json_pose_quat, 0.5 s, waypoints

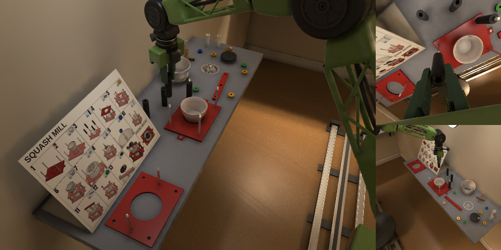R 894 -83 227, 0 1 -100, -10 -100 -1, 23. Base. Camera 372 543 855, 40 -57 -72, -81 -58 1
{"arm": {"position": [0.894, -0.083, 0.227], "rotation": [0.005, -0.999, 0.050, 0.003], "gripper": 0.023}, "base": [0.000, 0.000, 0.000]}

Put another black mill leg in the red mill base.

{"arm": {"position": [0.892, -0.082, 0.137], "rotation": [0.001, -0.999, 0.050, 0.000], "gripper": 0.000}}
